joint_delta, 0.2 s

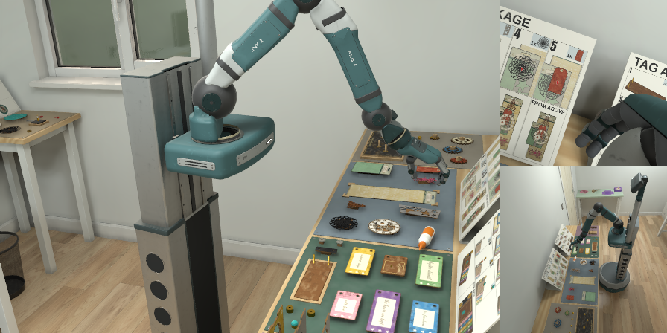R joints -24 38 119 -19 35, 552 258 203, 2 38 -92, 100 -5 0, 52, tips 15 13 125, 21 80 125, 4 80 125. Torso joints 776. Base. Camera 808 -1147 807, -46 81 -37, 88 48 -6

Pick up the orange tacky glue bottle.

R502541487473498499t500500500i500500501m500500500
